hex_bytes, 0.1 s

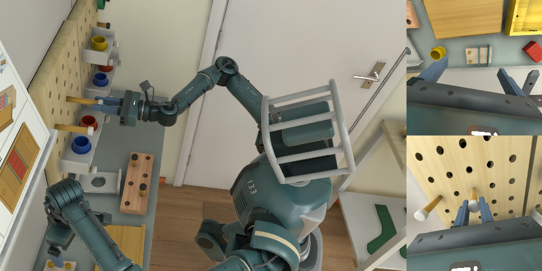R -175 767 809, -100 0 2, 2 0 100, 22. L -168 890 430, 0 100 0, -28 0 -96, 110. Base. Camera 1133, 13 72 68, 98 -18 0

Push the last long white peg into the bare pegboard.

8007FB812800800800FC9800800800800800800000800800800
